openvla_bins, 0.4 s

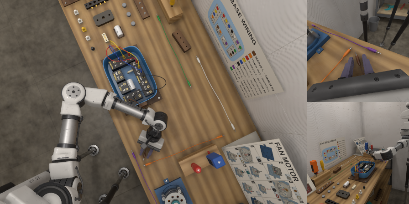R -40 252 1059, -30 76 57, -92 -40 4, 26. Base. Camera 1943, 0 -9 -100

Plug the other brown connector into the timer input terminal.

128 128 130 128 128 128 0 128 128 128
